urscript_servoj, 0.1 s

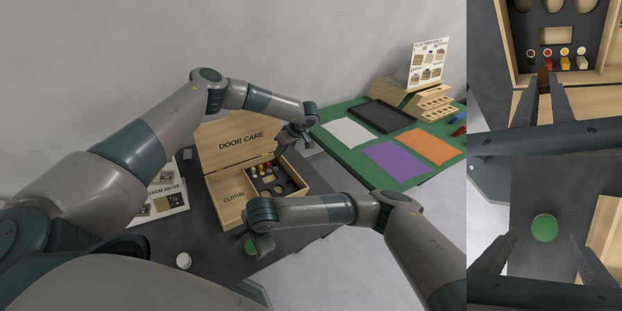R joints 61 10 -100 127 -122 96 -17, 311 26 87, 0 0 -100, 71 71 0, 84. L joints 90 7 -109 74 -98 79 -59, 702 32 176, 16 21 -97, -78 62 1, 17. Torso joints 828. Base. Head 22 48. Camera 130 30 751, 62 25 -75, 38 -93 0
servoj([1.0671, 0.1739, -1.7507, 2.2212, -2.1259, 1.6748, -0.2905]) # right
rq_move(87) # right
servoj([1.5680, 0.1189, -1.9004, 1.2944, -1.7149, 1.3873, -1.0213]) # left
rq_move(221) # left
set_torso([0.828])
set_base([0.000, 0.000, 0.0000])
set_head([0.3848, 0.8370])

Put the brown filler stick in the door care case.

servoj([1.4987, 0.0742, -1.9158, 1.1298, -1.7519, 1.3017, -1.2038]) # left
rq_move(231) # left
set_base([0.000, 0.000, -0.0002])
set_head([0.3834, 0.8369])
